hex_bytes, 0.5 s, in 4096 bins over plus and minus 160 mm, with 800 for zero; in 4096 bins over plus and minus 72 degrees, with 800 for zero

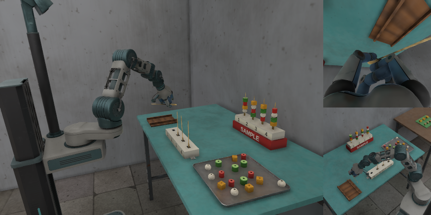R 30 424 1454, 32 84 44, -5 -45 89, 7, tips 0 -14 157, -13 0 133, 0 12 159, 23 0 98. Base. Camera 574, -2 29 96, 100 6 0

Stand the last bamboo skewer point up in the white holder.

7A26257007B5705BBEFFF800800800800800800800800800800800800800800800
